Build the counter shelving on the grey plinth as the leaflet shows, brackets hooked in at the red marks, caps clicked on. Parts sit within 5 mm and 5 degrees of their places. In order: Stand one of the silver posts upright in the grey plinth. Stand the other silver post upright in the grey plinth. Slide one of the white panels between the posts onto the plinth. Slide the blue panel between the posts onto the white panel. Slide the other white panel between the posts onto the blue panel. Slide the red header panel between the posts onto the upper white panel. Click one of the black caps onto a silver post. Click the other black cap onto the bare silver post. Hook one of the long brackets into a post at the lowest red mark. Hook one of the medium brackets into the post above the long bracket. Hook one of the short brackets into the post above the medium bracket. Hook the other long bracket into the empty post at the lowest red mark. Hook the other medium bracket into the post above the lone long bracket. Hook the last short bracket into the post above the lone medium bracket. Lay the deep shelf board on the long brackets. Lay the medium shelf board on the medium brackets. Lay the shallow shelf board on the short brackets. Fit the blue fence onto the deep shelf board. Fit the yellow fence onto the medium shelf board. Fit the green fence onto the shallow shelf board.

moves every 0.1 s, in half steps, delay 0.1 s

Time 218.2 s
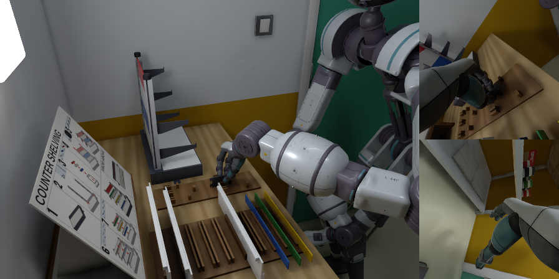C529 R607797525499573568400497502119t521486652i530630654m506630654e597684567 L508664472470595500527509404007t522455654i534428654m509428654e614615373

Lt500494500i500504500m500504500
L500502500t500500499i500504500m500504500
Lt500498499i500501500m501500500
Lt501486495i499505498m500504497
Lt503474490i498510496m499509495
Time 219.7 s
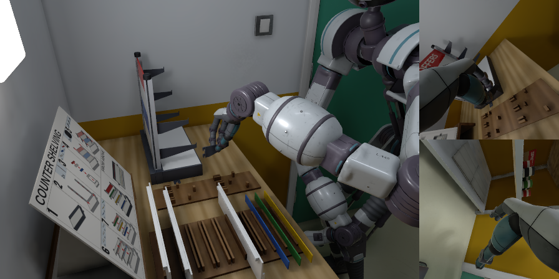C529 R607797525499573569400497502119t521486652i530630654m506630654e597685567 L500631478469595497534509406000t521449653i533432654m508432654e598605377

L446412536500492500500
L446414536501492501500
L446416539501492501500
L446414539500494500500
L444416540499496501500
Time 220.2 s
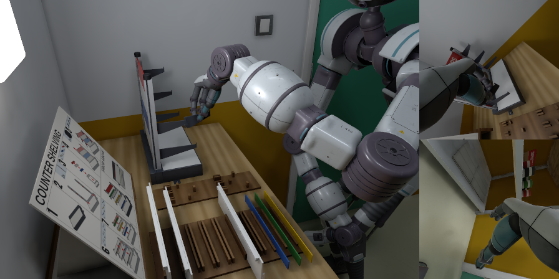C529 R607797525499573569400497502119t521486652i530630654m506630654e597685567 L484607488470595496541509409000t521449653i533432654m508432654e578595389

L437430533499496501500
L433448523500496500500e450464546
L440472508
L455490494
L476502493
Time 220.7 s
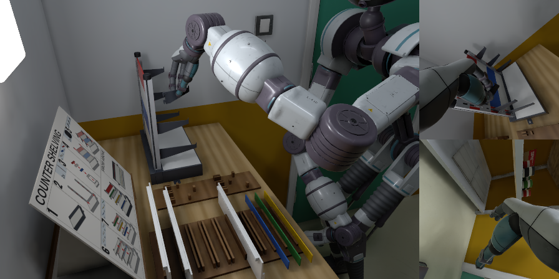C529 R607797525499573568400497502119t521486652i530630654m506630654e597684567 L468593494471596495543508410000t521449653i533432654m508432654e566588400

L493500496
hold
hold
L492498497
L480496494501502501500
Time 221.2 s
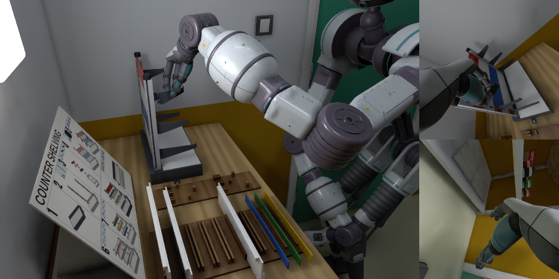C529 R607797525499573568400497502119t521486652i530630654m506630654e597684567 L466593493470595495543509410000t521449653i533432654m508432654e566588401

L477498494
L479500495
L484500498
L493498504
L497498506
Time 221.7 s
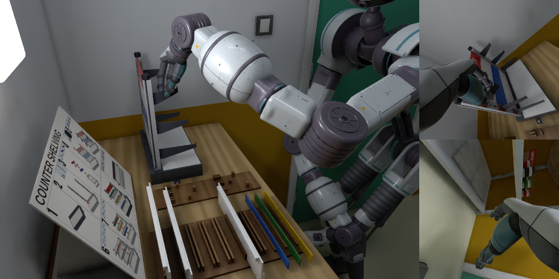C529 R607797525499573568400497502119t521486652i530630654m506630654e597684567 L461593492470595496542509410000t521449653i533432654m508432654e564588403

L498498507
L498500507
L497500506500502500500
L497498497500512500500
L499500487500520500500
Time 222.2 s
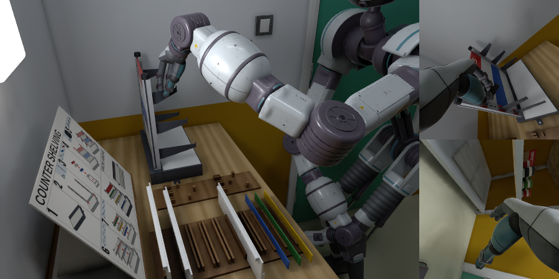C529 R607797525499573569400497502119t521486652i530630654m506630654e597684567 L460593493470595496541509409000t521449653i533432654m508432654e563588404

L499500479500524500500
L500502477500524500500
L500508486500516500500
L501516496e503502497
L508518503
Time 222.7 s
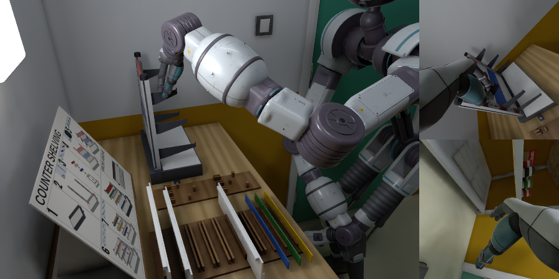C529 R607797525499573568400497502119t521486652i530630654m506630654e597684567 L461594489469595502525510404000t521449653i533432654m508432654e564589403

L515514504t504471487i497517493
hold
hold
hold
L500504500t503478491i498512495m500511495
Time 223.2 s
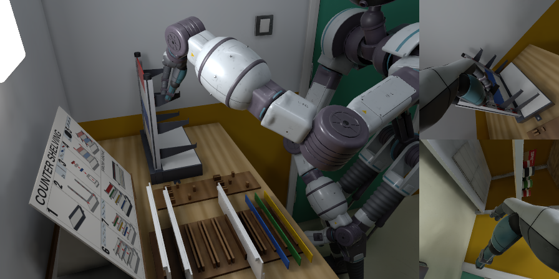C529 R607797525499573568400497502119t521486652i530630654m506630654e597684567 L463595490469595501525509404000t521449653i533432654m508432654e565590402

L500500500t501492497i500504498m500504498
Lt500501500i500499500m499500500
L500496500m499499500
L506482500i499499500m500499500
L511466503t500500499m500499500
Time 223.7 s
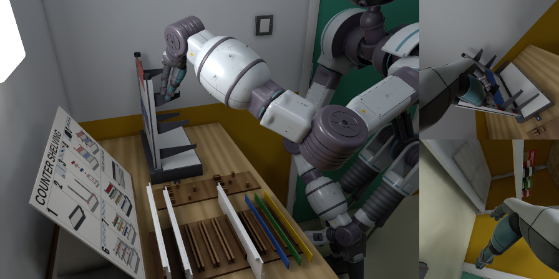C529 R607797525499573568400497502119t521486652i530630654m506630654e597684567 L463594490469595501525509404001t520452653i533430655m508430654e565589402

L514460503t500502500i500497500m500497500
L513466504t500507500i500494500m500495500
L507482502t501506500i501496500
L500494500t501504500m501498500
L499500499
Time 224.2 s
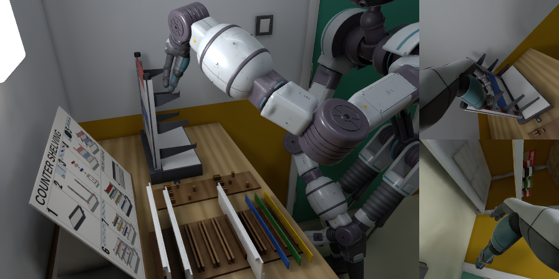C529 R607797525499573568400497502119t521486652i530630654m506630654e597684567 L465587490469595501525509404012t521458653i533425654m508425654e564586402

hold
hold
Lt500507502i501492502m500497501
Lt499523503i500474504m500483503
Lt500541502i498457502m499463504
Lt501545498i497458497m497459501
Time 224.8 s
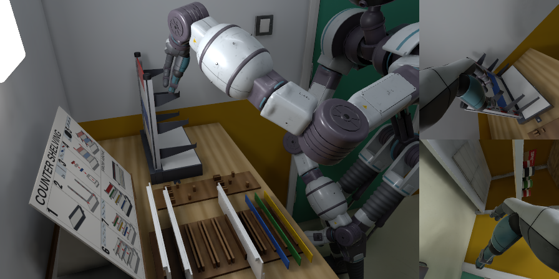C529 R607797525499573568400497502119t521486652i530630654m506630654e597684567 L465587490469595501525509404059t520481657i533397659m509406658e564586402

Lt501533495i497473495m497464497
Lm498479496
Lt500506498
hold
hold
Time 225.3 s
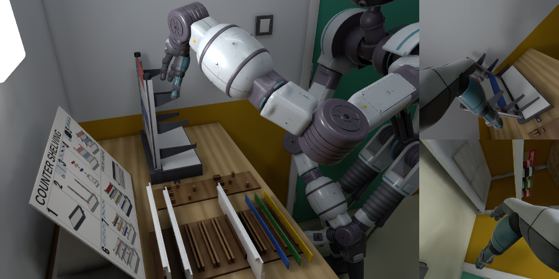C529 R607797525499573568400497502119t521486652i530630654m506630654e597684567 L465587490469595501525509404119t521514652i530373654m506370654e564586402

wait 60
L500498500
R496490499e524504524 L500486500e496500510
R490474498499500501500e553498543 L501466501499500501500e494500523
R489458500500500503500e567482546 L503446503e495488530
R489448500500500503500e571472542 L503436503499500501500e497476531
R493448501e569468536 L503440500499500501500e500472528
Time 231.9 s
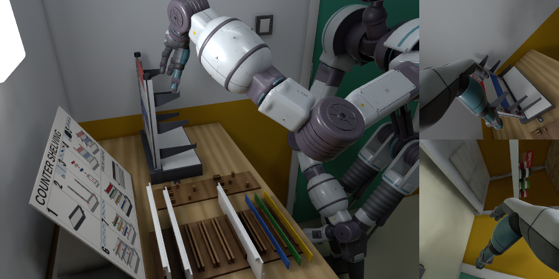C529 R604789524499573568400496503119t521486652i530630654m506630654e609681576 L466577490468595501524509403119t521514652i530373654m506370654e563583408

R496452501500498503500e562466526 L501448499e504468524
R500458500e556464515 L500458500e508466520
R501462501e555462511 L500462500500500500500e511466520
R501464501e556462507 L500462500e514466523
R506466503e566462505 L500466500e514468526
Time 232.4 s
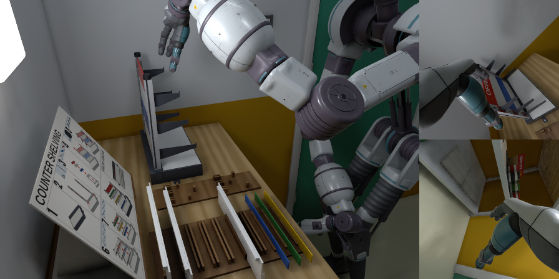C529 R602776524498573569400495502119t521486652i530630654m506630654e624671580 L466563490468595501524509403119t521514652i530373654m506369654e565574414

R514470503e578464503 L497480500e517474529
R520482503500500497500e582468496 L496498501500500497500e519484531
R524498505e571486495 L494516500e508504526
R518504502e540500501 L496520499500500497500
hold
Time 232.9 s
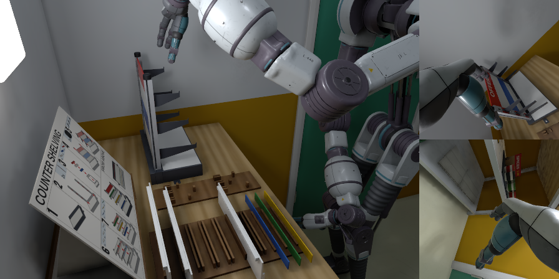C529 R607772525500573569400497503119t521486652i530630654m506630654e643665580 L466562490469595502524509403119t521514652i530373654m506369654e568572421

L499486499
R493498501500500500500
hold
hold
hold
